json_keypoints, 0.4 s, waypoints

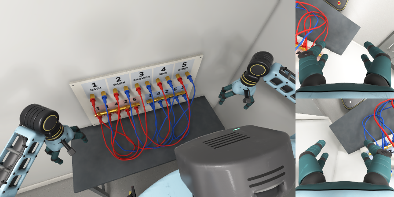R 351 -351 346, 0 0 -100, 50 87 0, 90, tips 19 -53 131, 19 53 131, -19 53 131, -19 -53 131. L 345 351 347, 0 0 -100, -50 86 0, 90, tips 19 53 131, 19 -53 131, -19 -53 131, -19 53 131. Base. Camera 53 144 970, 55 -18 -82, -29 -96 1
{"right": {"points": [351.3, -351.9, 465.7, 323.6, -399.2, 345.7, 378.0, -303.7, 345.8], "thumb": [19.0, -53.4, 131.2], "index": [18.6, 52.8, 131.1], "middle": [-18.6, 53.0, 131.4], "ring": [-18.6, -53.0, 131.0]}, "left": {"points": [344.9, 350.7, 466.8, 317.2, 398.3, 346.8, 372.7, 303.3, 346.7], "thumb": [18.6, 53.1, 130.9], "index": [18.6, -53.1, 131.4], "middle": [-18.6, -53.0, 131.0], "ring": [-18.6, 52.7, 131.4]}, "base": [0.0, 0.0, 0.000]}

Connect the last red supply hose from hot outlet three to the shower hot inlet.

{"done": true}
